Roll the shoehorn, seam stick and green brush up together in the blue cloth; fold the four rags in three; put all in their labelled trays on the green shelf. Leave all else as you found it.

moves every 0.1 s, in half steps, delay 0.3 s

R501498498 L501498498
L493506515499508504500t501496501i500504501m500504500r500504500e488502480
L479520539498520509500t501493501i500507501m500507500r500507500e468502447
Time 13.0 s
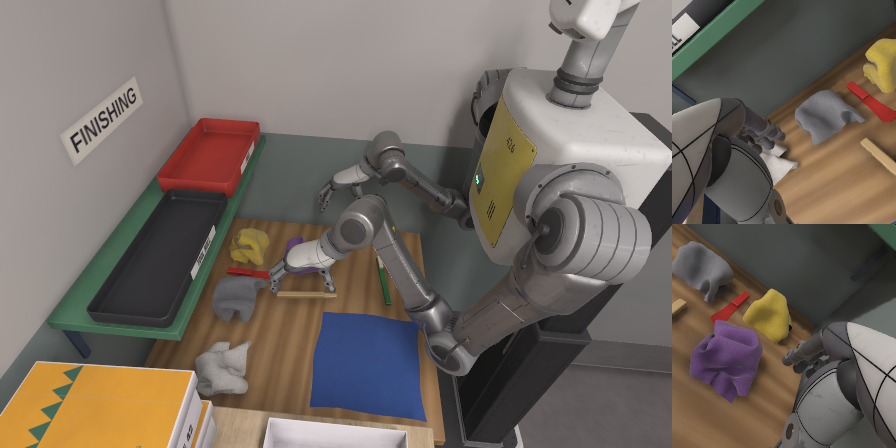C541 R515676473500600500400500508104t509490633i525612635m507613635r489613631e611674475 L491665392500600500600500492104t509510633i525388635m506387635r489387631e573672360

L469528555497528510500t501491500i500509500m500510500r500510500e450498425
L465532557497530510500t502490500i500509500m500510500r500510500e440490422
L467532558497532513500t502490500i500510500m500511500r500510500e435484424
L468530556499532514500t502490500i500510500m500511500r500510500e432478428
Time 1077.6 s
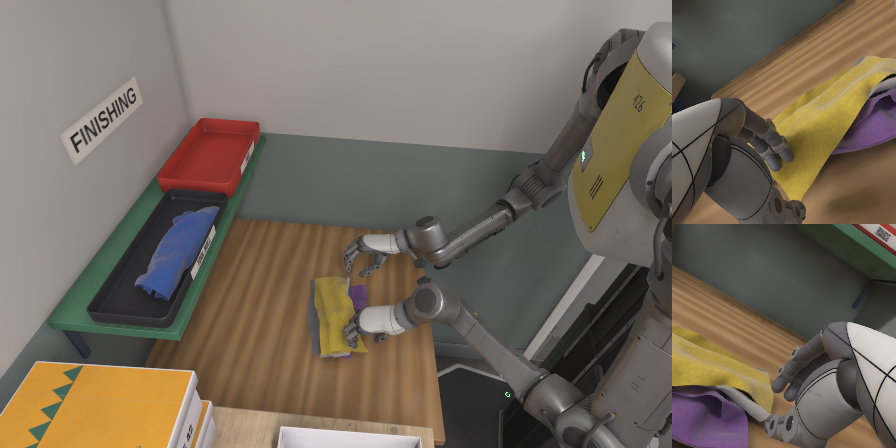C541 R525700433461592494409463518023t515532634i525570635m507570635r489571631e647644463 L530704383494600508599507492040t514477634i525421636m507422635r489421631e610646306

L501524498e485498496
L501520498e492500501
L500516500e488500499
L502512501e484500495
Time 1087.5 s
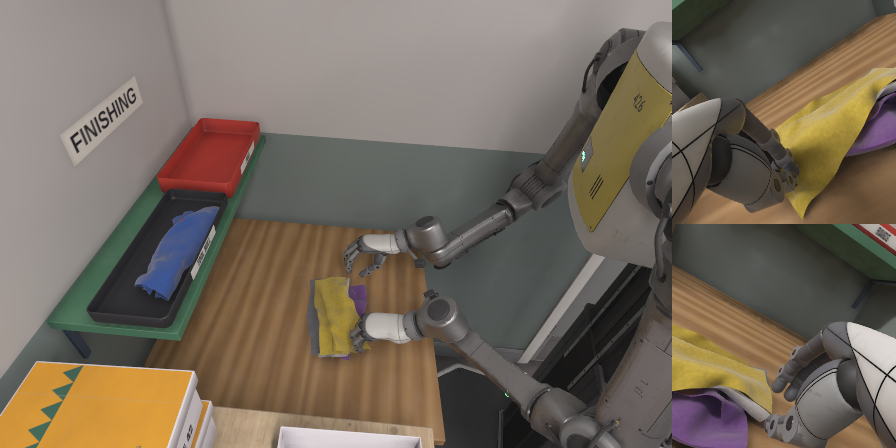C541 R525700433461592494409463518023t515532634i525570635m507570635r489571631e647644463 L527707382470595510595530493000t519449631i524441636m506445634r489446632e610645302

L501484498500500503500t501488495
Lt500491496i498511496m500502499
Lt500500499i499506498m500499500
Lt499506501i500503499m500498501
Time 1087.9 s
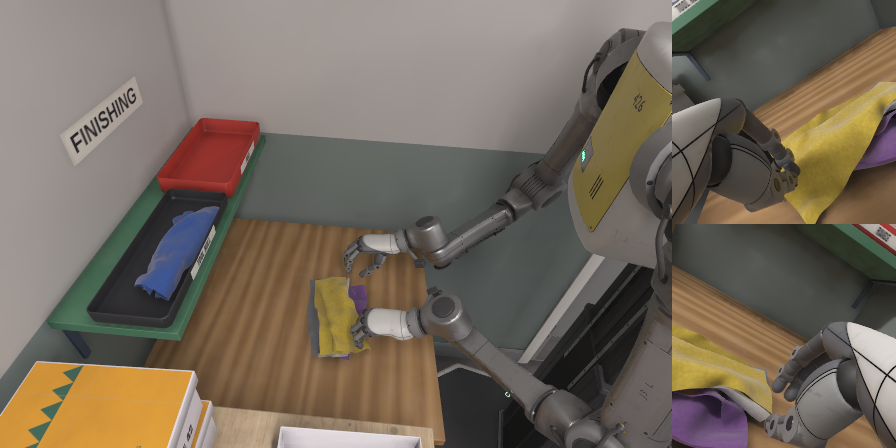C541 R525700433461592494409463518023t515532634i525570635m507570635r489571631e647643463 L527702382467594511594534493000t519449631i525441636m506445634r489445632e611645301

Li500502499
L502498501500504497500t499505501i500501500m500498501r500498500
L502498501499506492500t499506501i500497500m500496500r500495500
L500500500497508488500t499508502i500494501m500493501r500492500
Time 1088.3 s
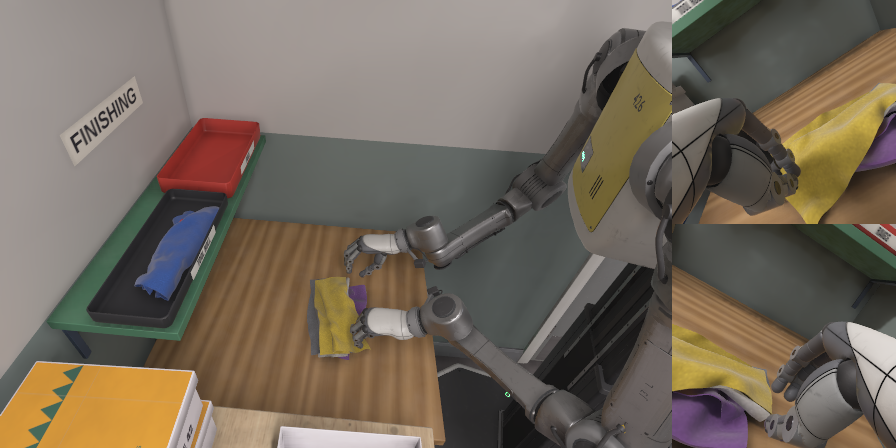C541 R525700433461592494409463518023t515532634i525570635m507570635r489571631e647643463 L527702382467594511594534493000t518453632i525442635m506444634r489445632e611645301

L498502499497508488500t499505501i500495500m500496500r500494500
L498502499497508488500t499506501i500495500m500495500r500494500
L500502500497508488500t500502500i500498500m500498500r500497500
L500504503496510489500t499504500i500496500m500495500r500495500
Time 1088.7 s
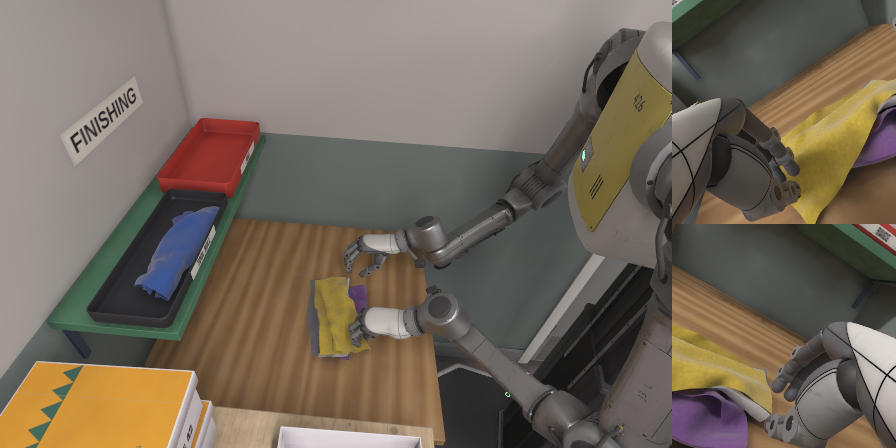C541 R525700433461592494409463518023t515532634i525570635m507570635r489571631e647643463 L527702383473596511595528488006t517461634i525438636m506438635r489439632e610645300

L500504500496510489500t500501500i500498500m500498500r500498500
L500506500497508488500t499504500i500496500m500495500r500495500
L500506500497508488500t500502500i500498500m500498500r500498500e469496491
L500506500499508489500t499505500i500496500m500495500r500496500
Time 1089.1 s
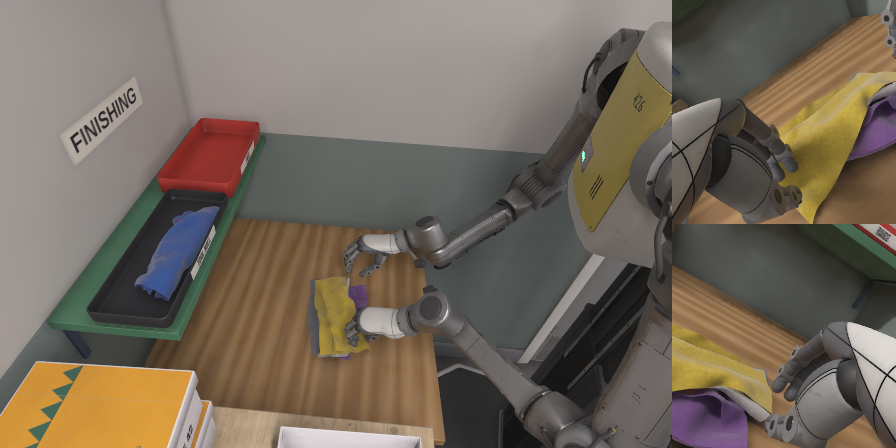C541 R525700433461592494409463518023t515532634i525570635m507570635r489571631e647643463 L527703383482598510596519481015t516465634i525434635m506434635r489433632e606644299

L500506500499508489500t499505500i500495500m500495500r500496500
L500510500
L501512498
L501516498
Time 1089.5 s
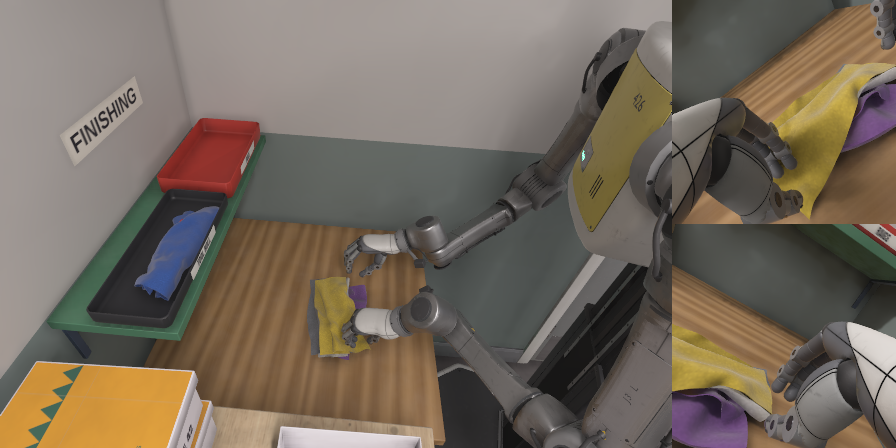C541 R525700433461592494409463518023t515532634i525570635m507570635r489571631e647643463 L527705383491599510596511475023t515469634i525430635m506430635r489429632e600644297

L503518500
L502518501
L501514498
L501510498
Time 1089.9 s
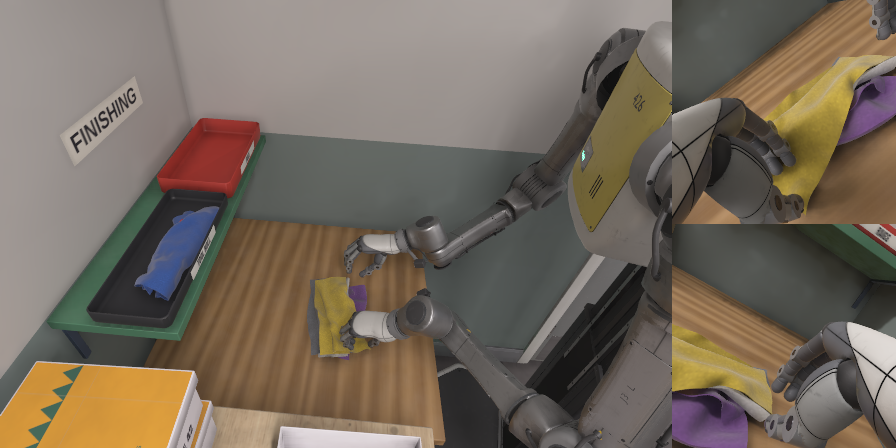C541 R525700433461592494409463518023t515532634i525570635m507570635r489571631e647643463 L527708383494599509596509474029t515472634i525427636m506426635r489427632e599644297

L501510498
L501508498
L501508498
Lr500499500
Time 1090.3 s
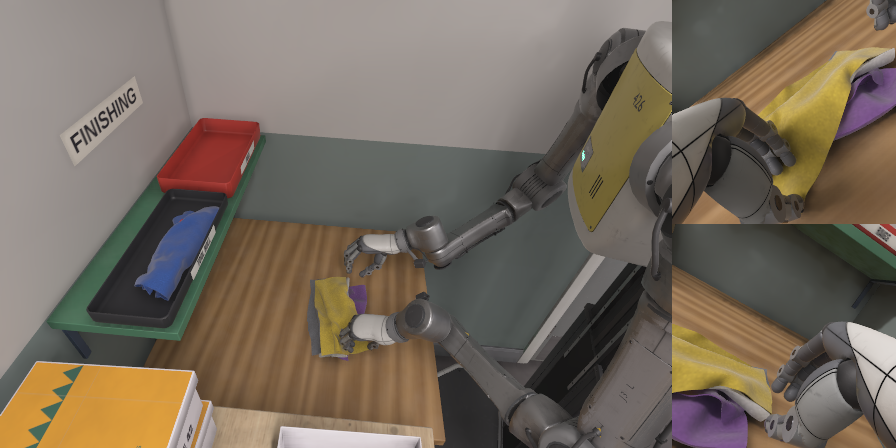C541 R525700433461592494409463518023t515532634i525570635m507570635r489571631e647643463 L527711383493599509596509474029t515472634i525427636m506427635r489427632e599644298

L500510500
Lm500500501
L501510498500500500500t500500501i499500500
hold
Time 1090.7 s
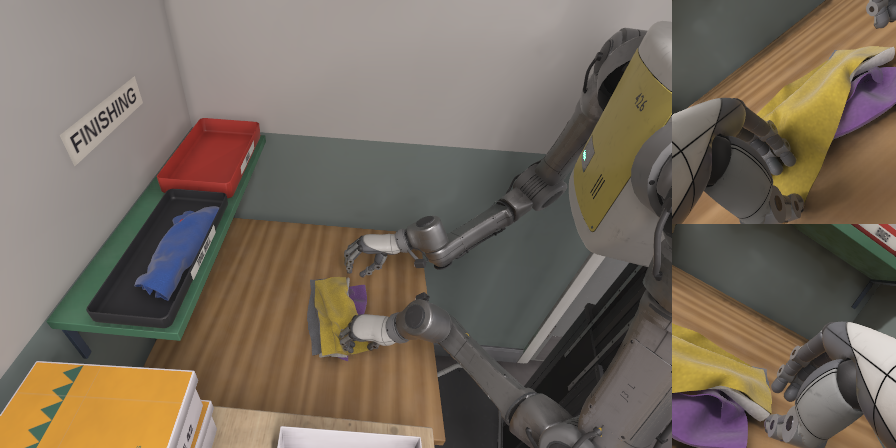C541 R525700433461592494409463518023t515532634i525570635m507570635r489571631e647643463 L527711383494599509596509474029t515472634i525427636m506427635r489426631e599644298

hold
L500510500500500503500t500500501i500502500m500502500r500501500
L498510499501500506500t500496499i500503499m500502499r500504500
Lt501488497i500507498m500504498r500507500
L498510499502500507500t502480494i499510497m500506498
L497508500t501482495i499509498m500506499
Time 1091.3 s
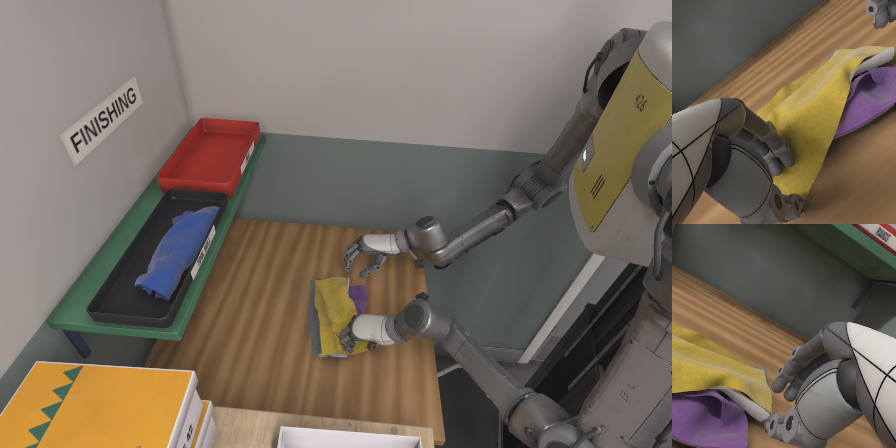C541 R525700433461592494409463518023t515532634i525570635m507570635r489571631e646643463 L527711383494599509596508473029t515472634i524427636m506427636r489426631e599644298

L500504500503500505500t500489497
L501502498502500504500t499495499i500504500m500503500r500502500
L501502498501500506500t499496499i500504499m500503500r500503500
L500502500502500504500t499495499i500505499m500504500r500503500
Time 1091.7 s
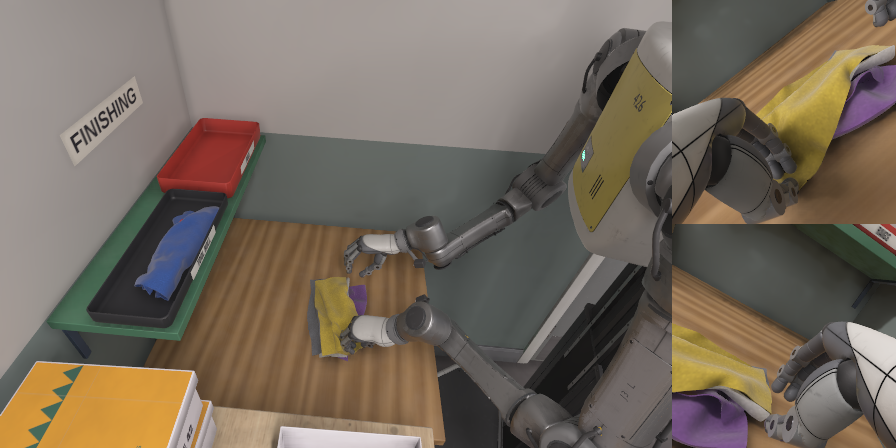C541 R525700433461592494409463518023t515532634i525570635m507570635r489571631e647643463 L526712383490599510596512473003t518454629i524437633m506434633r489434631e600644299

L500500500502500504500t499495499i500505499r500503500
L500500500t499494499i499506499m500503500r500503500
L500502500500500503500t499495498m500503500r500503500
Lt499495498i499506498r500503500e494500498
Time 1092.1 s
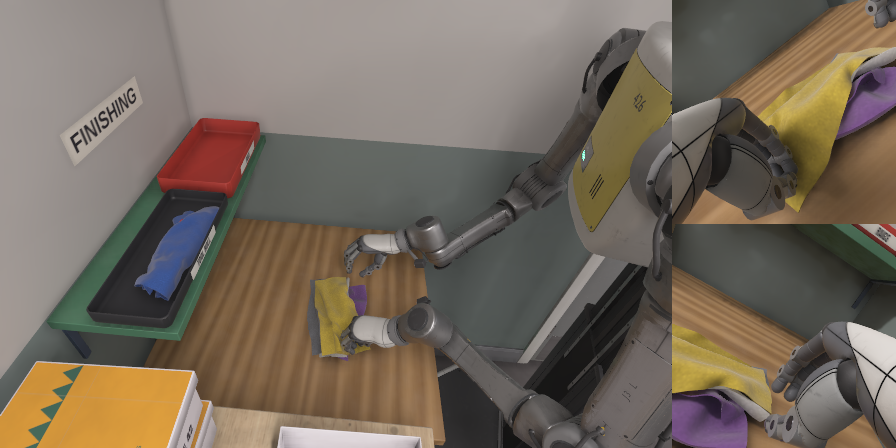C541 R525700433461592494409463518023t515532634i525570635m507570635r489571631e647643463 L526712383487599511595515473000t519451629i524439633m506438633r489437631e601644299

L500502500502500501500t499497499i500505498
L498502499502500504500t499497499r500502500
Lt499497500i500505499
Lt499498500i499504499
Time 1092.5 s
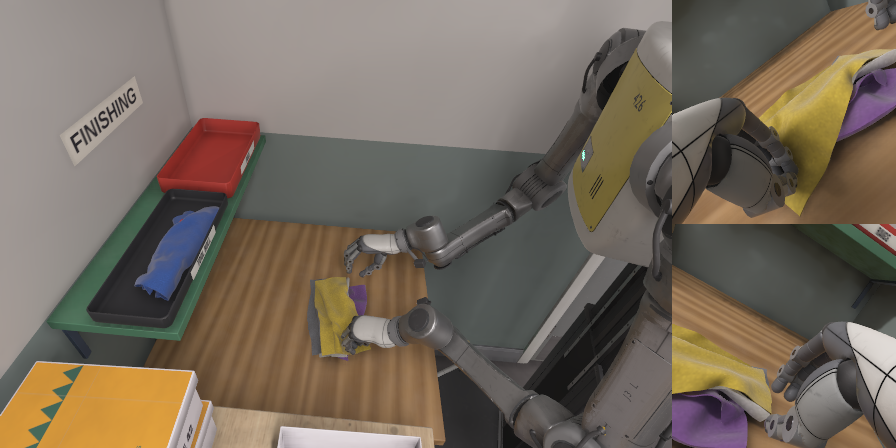C541 R525700433461592494409463518023t515532634i525570635m507570635r489571631e647643463 L526712383485598511595517473000t519450630i524440634m506441633r489440631e601644299

Lt499499500i499503499m500499501
Lt499501500i499503499r500501500
Lt499503501i500501500m500499501
R501498498t500498500i500501500m500501500r500501500 L500500500t499504501
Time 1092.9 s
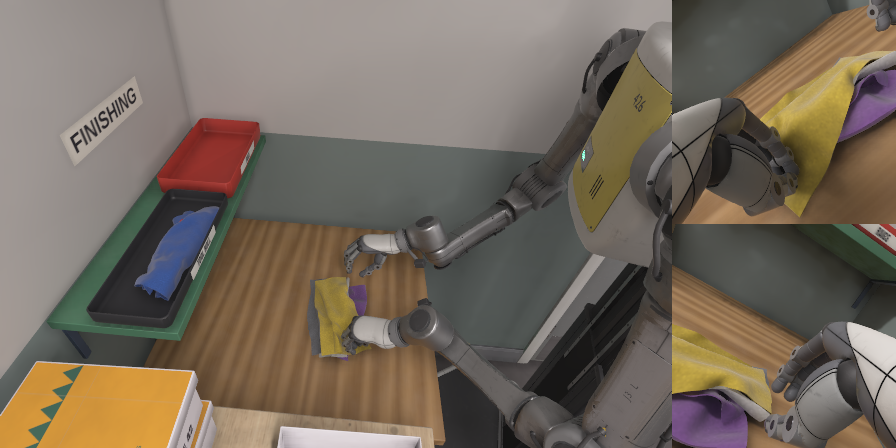C541 R525700433461592494409463518023t515532634i525570635m507570635r489571631e647644463 L525712383483598512595519474000t519451631i525441634m506442633r489442631e601644299

R505492494502498501500t499496500i500503500m500503500r500503500 L501492498t498507502i500498500m500496502r500497500
R510486487502496504500i500503500m500503500r500503500 L503482500t498511503i500494501m500493502r500492500
R512484484502494504500 L503476500t498513502i501492501m500491501r500490500
R514486486502494504500 L503474500t499505502i501497501m500497501r500495500
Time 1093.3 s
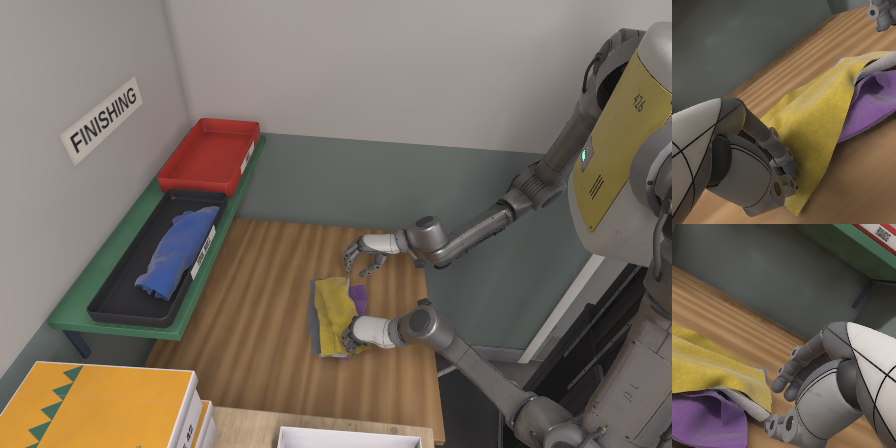C541 R525700433461592494409463518023t515531634i525570635m507570635r489571631e647644463 L525712383483598512595519474000t518452631i524440634m506442633r489443631e601644299

R514488486502494504500 L507474495503496505500t499505500i500497500m500497500r500495500
R512490484502494504500 L513474493508490509500t499506500i500494500m500495500r500493500
R514490483502494504500 L523474487510488513500t499509500i500491500m500491500r500490500
R514492483502494504500 L528474484510488513500t499508500i500492500m500492500
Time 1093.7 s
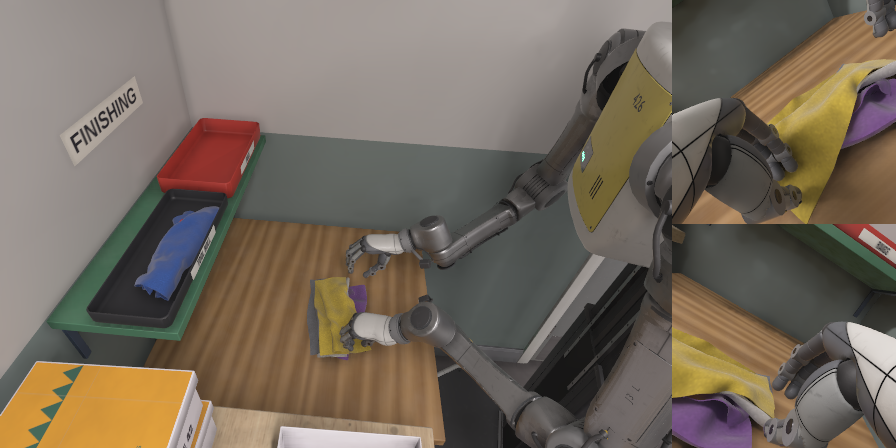C541 R527697431459591494409460514030t515528634i525573635m507573635r489574631e649643463 L525708383484598512595519474015t516465634i525434635m506433635r489434631e602644297

R515494481502494504500e508500499 L533476480509490512500e550492486
R515496481502494504500t500499500i500501500m500501500r500501500 L535478479509490512500e548490484
R515500481501494506500t500498500i500503500m500503500r500503500 L533486480510488513500e547490489
R513500480499494507500 L532490485510488513500
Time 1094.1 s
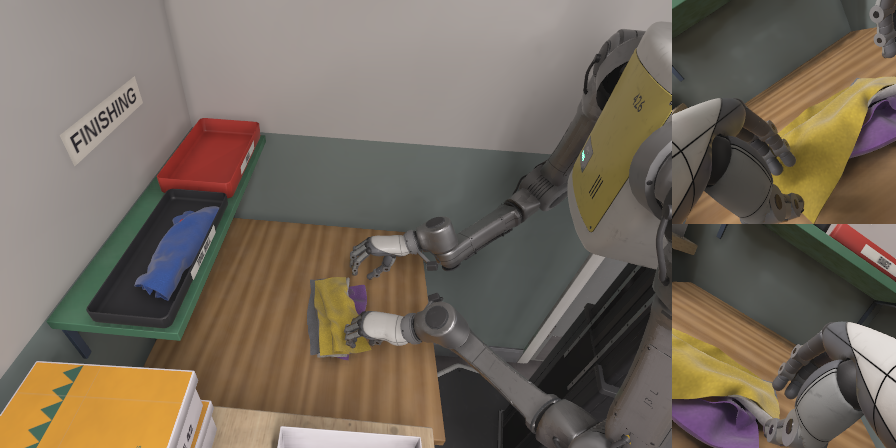C541 R529695428457590494410458510030t515528634i525573635m507573635r489574631e652643463 L528703381476596516595526481029t515472634i525427635m506427635r489426631e611644296

R516500480498494509500 L530496488508494516500
R516502480498494509500t500499500 L527500488506500518500
R516502477499494507500 L526504490505502517500
R516504477499494507500 L525506491506502515500
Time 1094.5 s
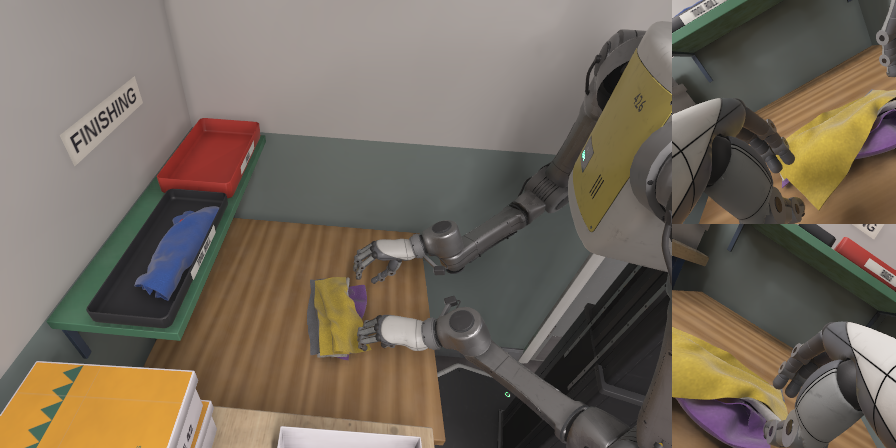C541 R532695423454588493411454505034t515526634i525576635m507576635r489576631e655644460 L535699378466592520593536492035t514475634i525424635m506424635r489424631e621642293

R516504477499494507500e518502481 L523506493506502515500
R519506476499494507500e512500494 L525508491506504515500
R520508475499494507500e501496518 L522512495506504518500
R517510478499494507500e490494538 L521514496506504515500
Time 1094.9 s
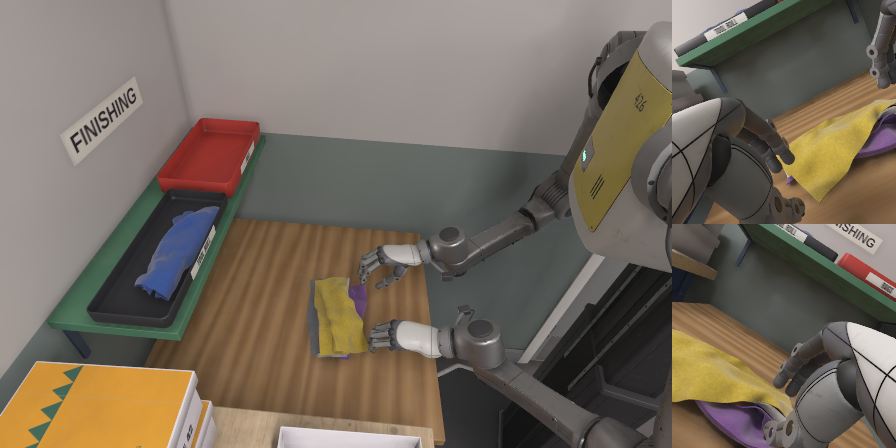C541 R535695419449586490414449502035t514525634i525576635m507576635r489577631e660644454 L540699376455586523588547493035t514475634i525424635m506424635r489424631e624640290

R510506487e488494534 L512508497504502508500
Re495498516 L504502501
hold
hold
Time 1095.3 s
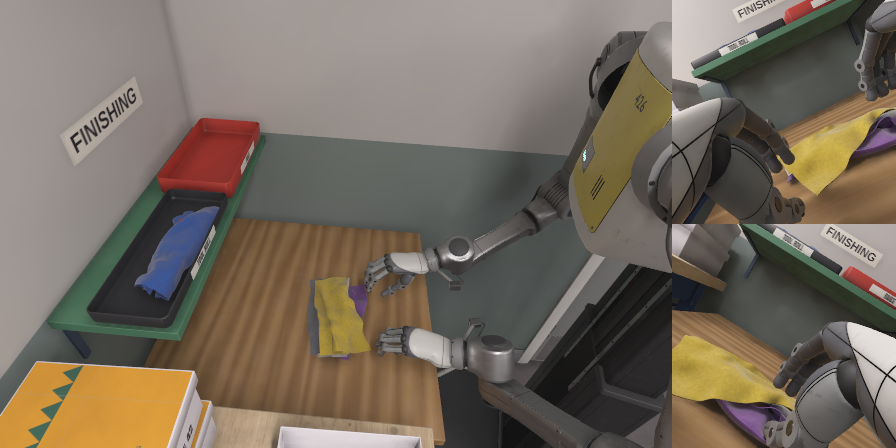C541 R538697413445583488417445499035t514525634i525576635m507576635r489577631e661644456 L544701375446579528581558494035t514475634i525424635m506424635r489424631e621639286

R501496506500502497500e510500485 L488498506496500492500
R499494514499504494500e519502466 L473498512491502483500t500499500e514504521
R499494517499504494500e520504462 L466496517489502479500
R498494519499504494500e517504465 L469496514489502479500
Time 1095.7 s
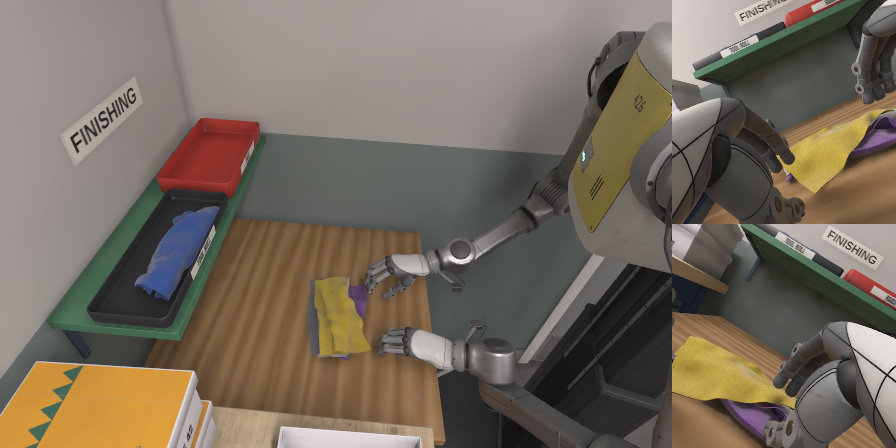C541 R539698413445583488417444498035t514525634i525576635m507576635r489577631e660644458 L544702375445579529581559494035t514475634i525424635m506424635r489424631e620639286

R498492519501506496500e510502477 L472496513490502480500
R498494516501506496500 L472496513490502480500
R498494516502506494500 L473496515489502479500i500501500m500501500
R498494519502506494500 L474498513489502479500
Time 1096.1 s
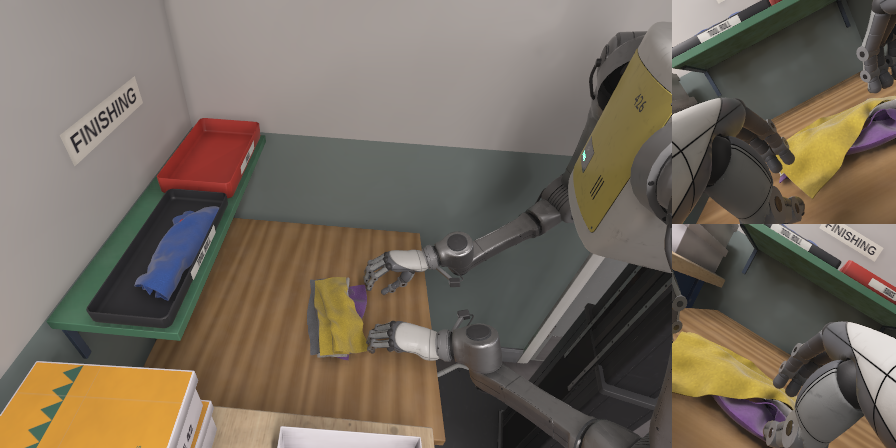C541 R538697416448585488415448501035t514525634i525576635m507576635r489577631e663644451 L538702377457587524588546489034t514474634i525424635m506424635r489424631e623641292

R499496517501506493500 L477498513489502479500
R498494516499506494500 L479498511488502480500r500501500
R498494516501506493500 L483500509489502479500
R499494514 L484502508489502479500
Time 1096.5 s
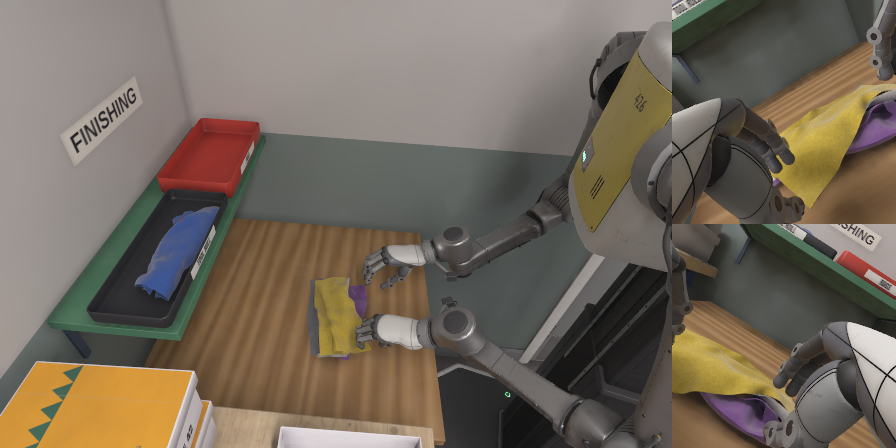C541 R538696420451587490413451503035t514525634i525576635m507576635r489577631e663644452 L534702380470594519593533485034t515474634i525424635m506424635r489424631e620643298

R500496510502502497500 L487506507493502487500
R502498504501502498500 L488512506
L490520503
L490524503
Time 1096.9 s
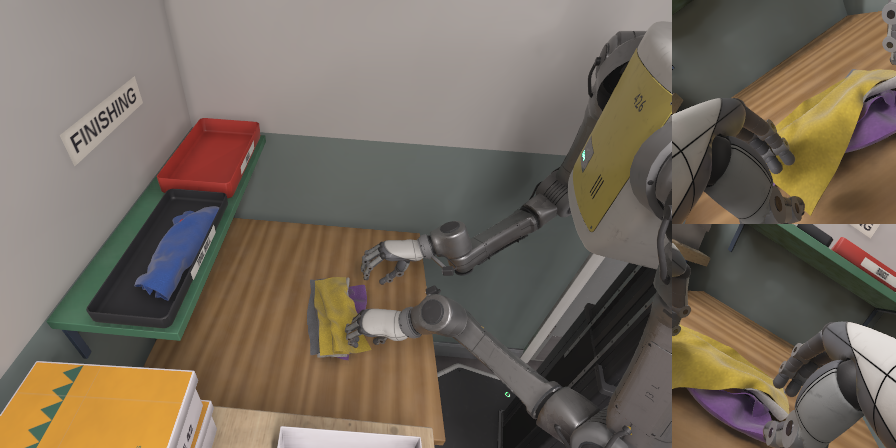C541 R537695424455589492411455507035t514525634i525576635m507576635r489577631e661643458 L529703382487599511597515481033t515474634i525425635m506425635r489424631e611645301

L493524502
R501498498 L496524502
L500518500
L501512498
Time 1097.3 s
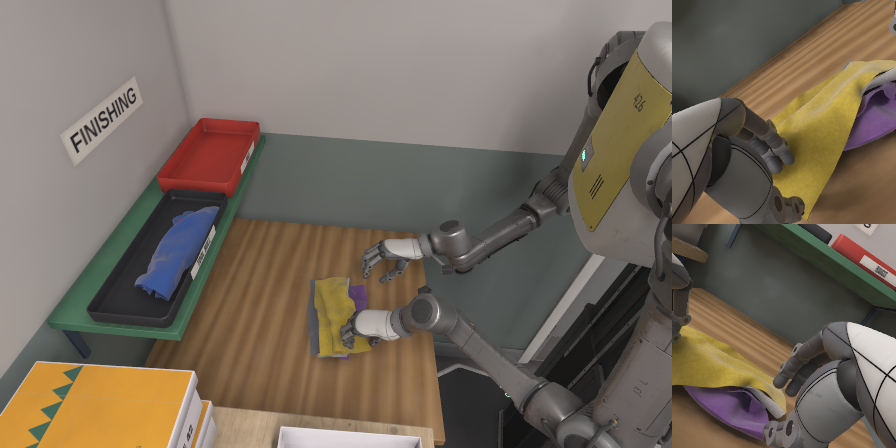C541 R537695424456589493410456508035t514525634i525576635m507576635r489577631e661643458 L527707383489599510597512480033t515474634i525425635m506425635r489425631e608645303

L501508498e491500498
L501510498
L501512498
hold
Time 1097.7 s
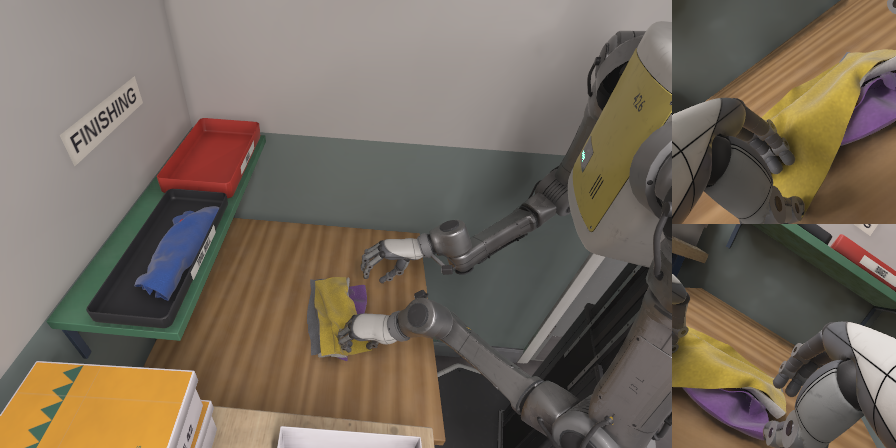C541 R537695424456589493410456508035t514525634i525576635m507576635r489577631e661643458 L526711383489599509597513480033t515474634i525425635m506425635r489425631e608646305

L500512500
hold
Lt500496500i500503500m500501500r500504500
Lt500492498i500505499m500503499r500505500
Lt501490498i499506499m500503499
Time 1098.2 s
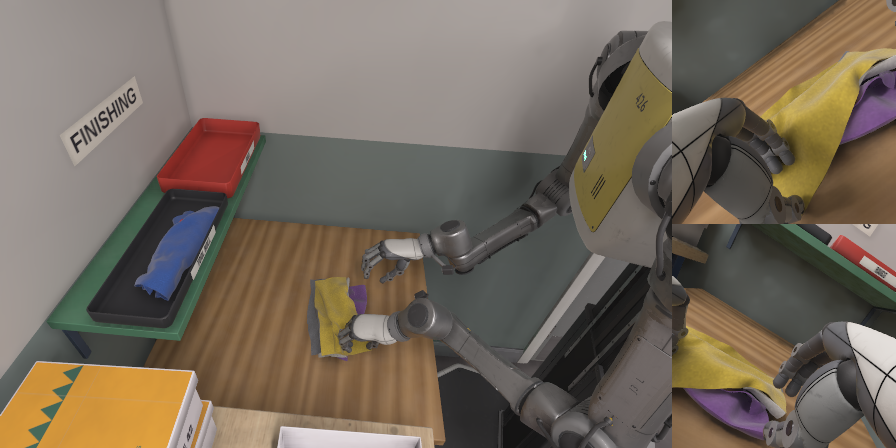C541 R537695424455589493411456508035t514525634i525576635m507576635r489577631e661643458 L526711383490599509597512480032t515473634i525425635m506425635r489425631e607646304

Lt500494499r500503500
Lt499501501i500501500m500501500
R498500499 Lt499504502i501499501r500502500
Lt499505502m500500501r500502500
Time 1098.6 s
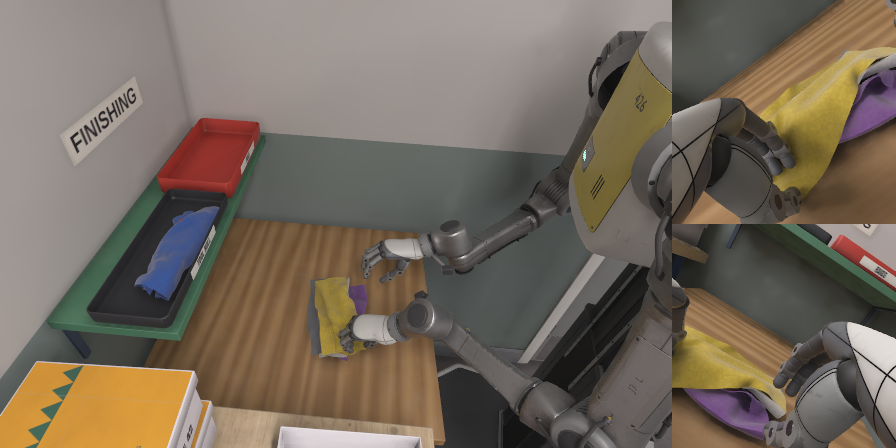C541 R537695424455589493411456508035t514525634i525576635m507576635r489577631e661643458 L526712383490599509597512480021t516466632i524429635m506427634r489429631e607646305

Lm500501501
Lr500502500
Lt499505502
hold
L500508497t499507502i500499500m500499500r500497500
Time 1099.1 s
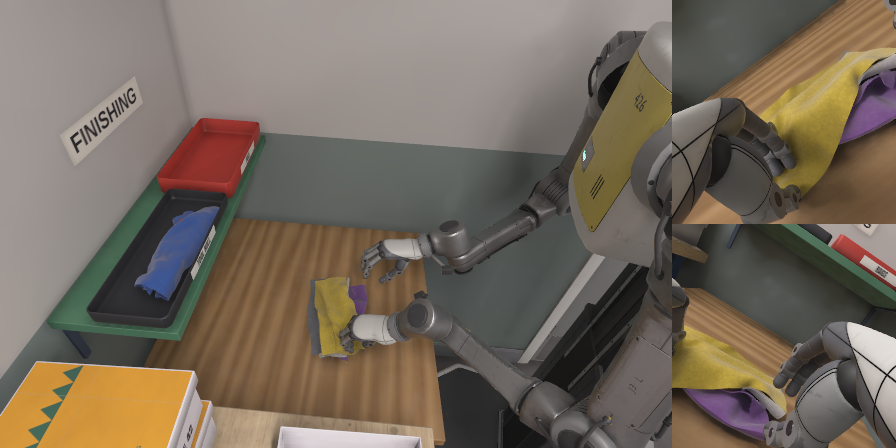C541 R537695424456589493411456508035t514525634i525576635m507576635r489577631e660643458 L526712384489599510597513480018t516464632i525430635m506429635r489433631e607646305

Lt499506502r500495500
L500510497500500503500t499506502r500495500
R501498498 L498510499t499505501r500500501
Lt500497499i499504499m500502499r500505500
L497512498t500490497i499508498m500504499r500505500
L497510498500500503500t501484495i499511497m500506498
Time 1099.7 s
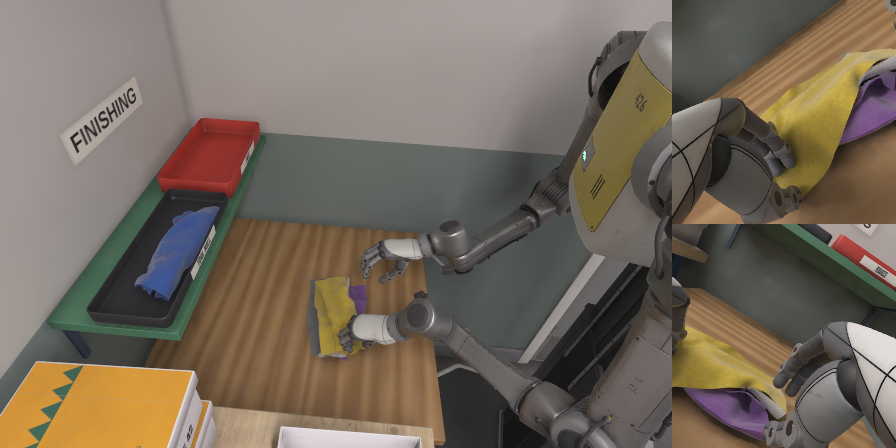C541 R537695424455589493411456508035t514525634i525576635m507576635r489577631e660643458 L526712384489599510597513480020t516464633i525429635m506428635r489429631e607646305

L496508499t500488497
Lt499493498i500505499r500500501
L498504499502500501500t499496499i500503499m500503500r500500501
Lt499496499i499504499r500501501
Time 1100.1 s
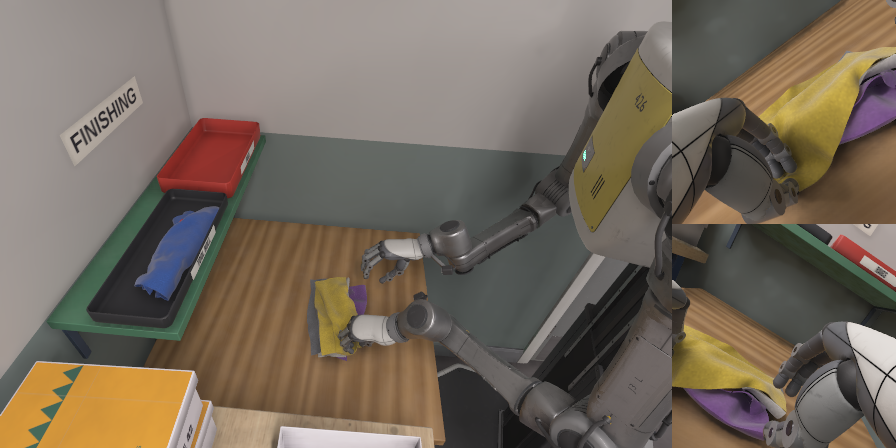C541 R537695424456589493411456508035t514525634i525576635m507576635r489577631e660643458 L525712384488599510597514480008t518458631i524435634m506431634r489434631e607646305

Lt499495499i499504499m500503500
L501506498500500500500t499495498i499505499m500503500r500501501
Lt499494498
Lt499494498i500507498m500502500r500501501
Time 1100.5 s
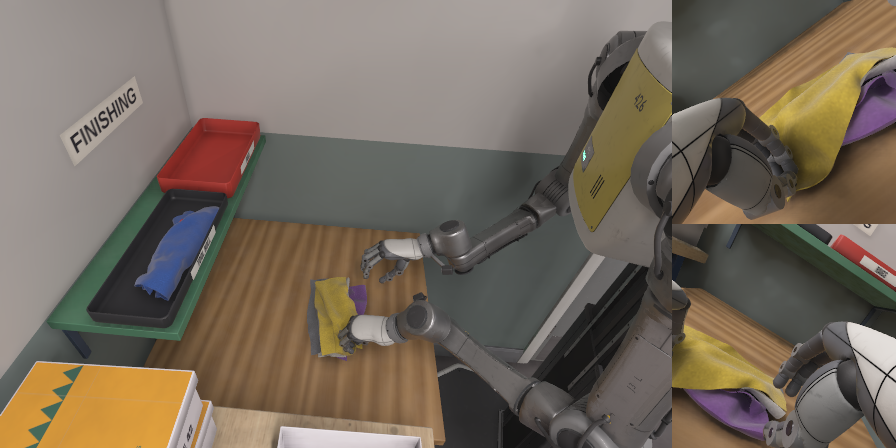C541 R537695424456589493411456508035t514525634i525576635m507576635r489577631e660643458 L525713384486599510597515480000t519450629i524440633m506435633r489437630e607646305

Lt499496499i500506498
L501504498t499494498i499507498m500502500r500501501
L500504497t500492497i499508497m500503499
Lt500492497m500503500r500501500
Lt500492497i499508497
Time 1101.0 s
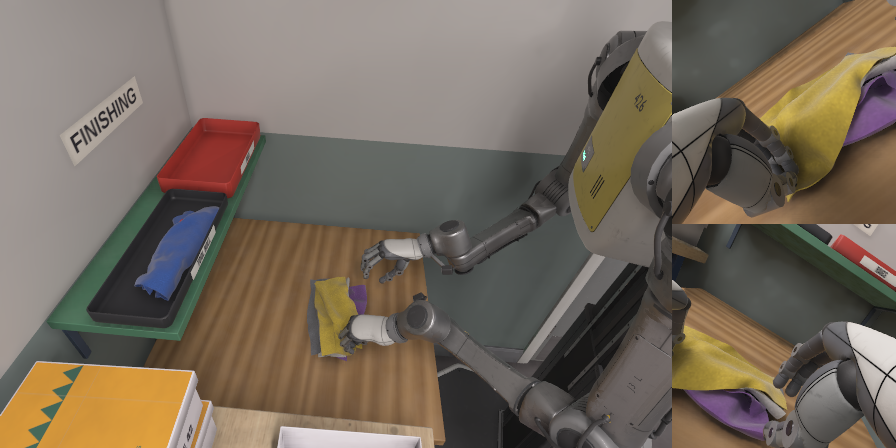C541 R537695424456589493411456508035t514525634i525576635m507576635r489577631e660643458 L524712384486598510597516480000t519450630i525440634m506438633r489440631e607646306

L500504497t500492496r500501500
Lt500491496
Lt500491496i498509497m500502499
L501504498t500491496
Lt500491497
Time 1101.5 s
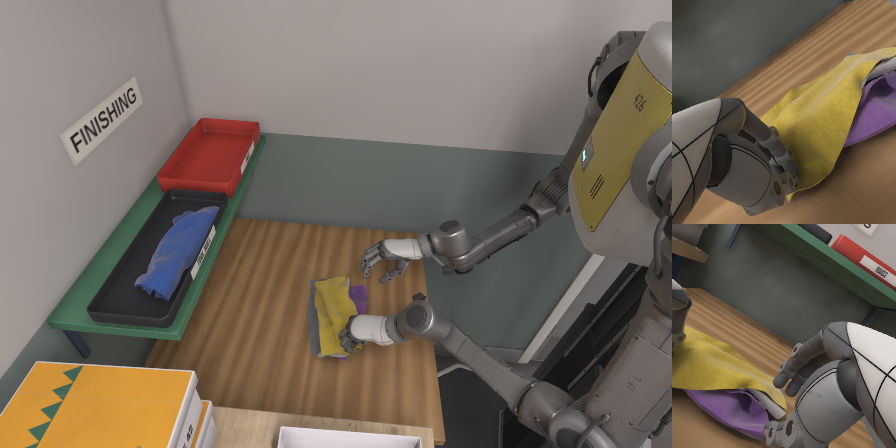C541 R537695424456589493411456508035t514525634i525576635m507576635r489577631e660643458 L524712384486598510597516480000t519450630i525440634m507440633r489441631e607646305

Lt500491497
Lt500491497m500502500
Lt500491496m500503500r500501501
Lt500490496i499510497
L501502498t500490496i499510496
L502500497t500490496
L504496498t500489495i498510496m499503499r499501500
L504492498t500489495
L503490500t500489495
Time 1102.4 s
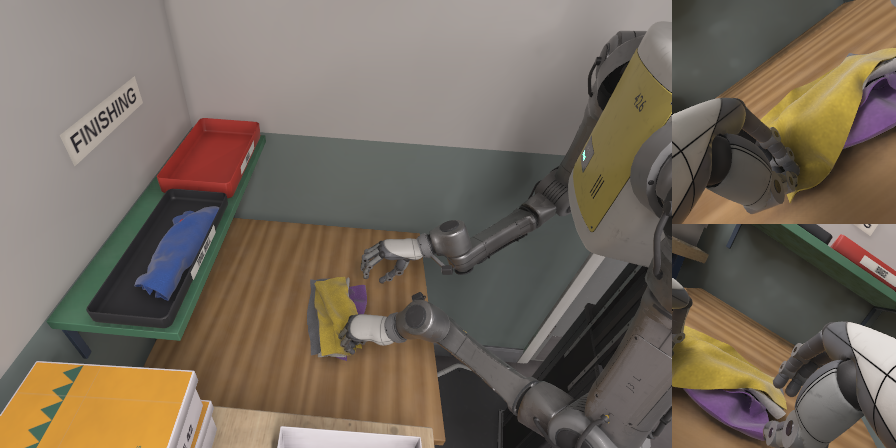C541 R537695424456589493411456508035t514525634i525576635m507576635r489577631e660643458 L524712384486599510597516480000t519450631i525441635m507441634r489443631e606646306

L501488498t500490496
L503486500500498503500t500490496i498511496
L503486500501496506500t500490496
L504486501499496507500t500490496m500502500
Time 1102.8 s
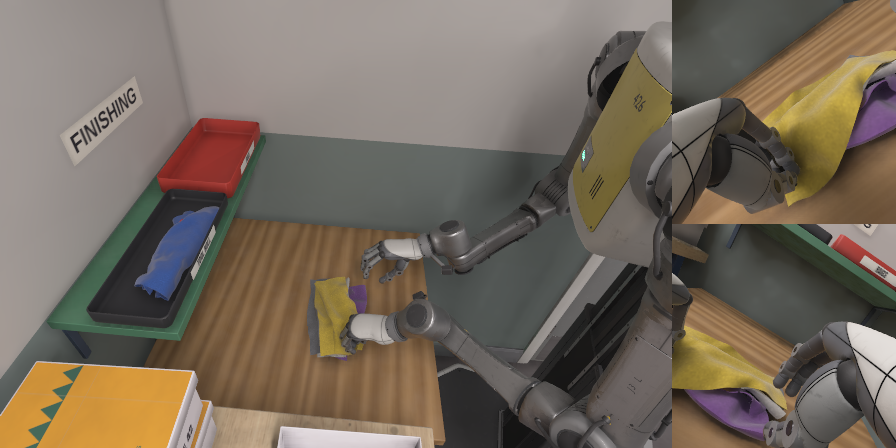C541 R537695424456589493410456508035t514525634i525576635m507576635r489577631e661643458 L524711384486599510597516480000t519449631i525440635m506443633r488444631e607646305

L506486499499496507500t500489495
L504486498500496510500t500489495r500501500e507500501
L501484498500494510500t498509503i499501500m501498501e501500496
L501488498t499505503i499504500m501501501r500502500e497500495
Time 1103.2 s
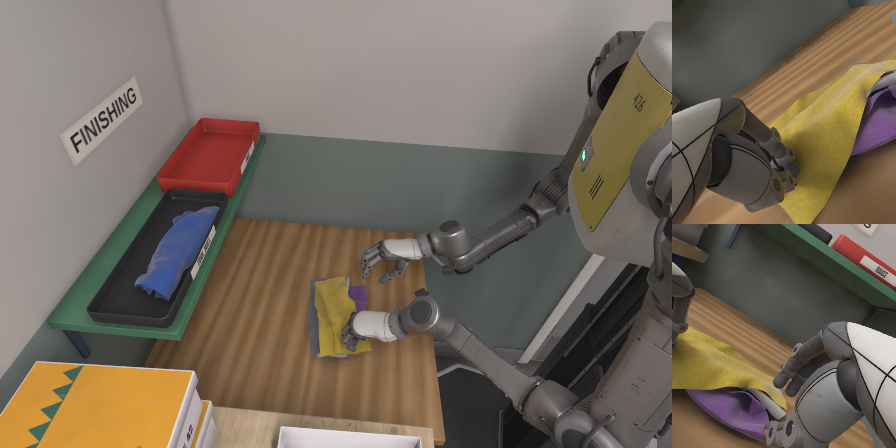C541 R537695424456589493410456508035t514525634i525576635m507576635r489577631e661643458 L524708384482598510597519482000t519449631i525440635m506444633r488444631e609646305

L503492500500498503500t499504503i500505500m501502501r501500500e497500498
Lt499502501i500502500m500499501
Lt500497499i499503499m500501500r500499500
Lt500496499i499504499
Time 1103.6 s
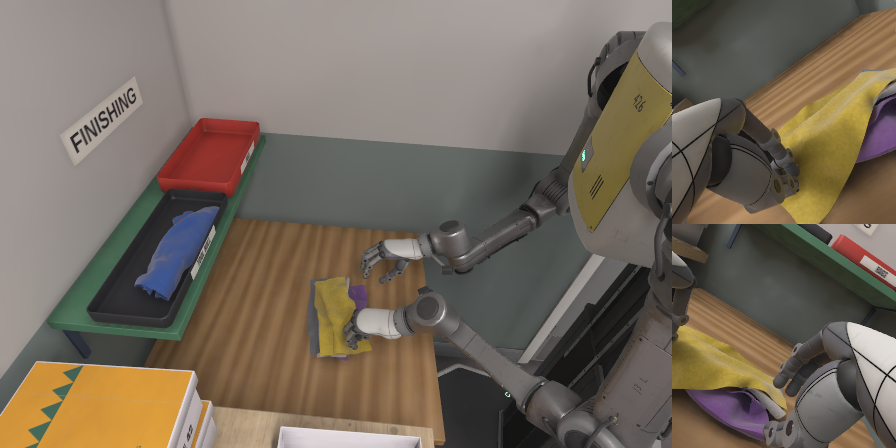C541 R537695424456589493410456508035t514525634i525576635m507576635r489577631e660644458 L525705384477597509596524485000t518454634i525441636m507444635r488446631e610646305

L500500500t501489497i499507498m500504499
Lt500495499i499504499m500502500
Lt500497499i499503499
Lt500498499
hold
